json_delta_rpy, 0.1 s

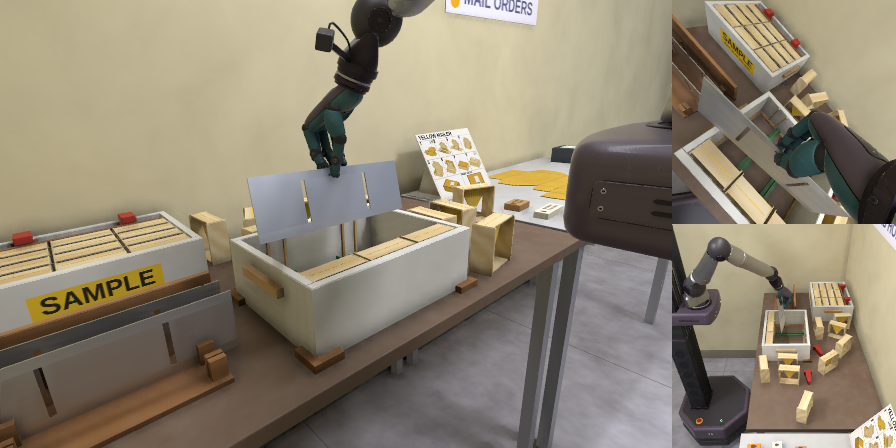R 526 102 1033, -21 3 -98, 94 28 -19, 0, tips 16 39 124, 22 52 126, 4 50 125, -13 47 121, -28 49 110. Base. Camera 20 496 1145, 75 -59 -31, -63 -78 -5

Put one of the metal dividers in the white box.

{"arm": {"position": {"x": 0.4, "y": -6.7, "z": -8.3}, "rotation": {"roll": -0.1, "pitch": 0.2, "yaw": 0.0}}}
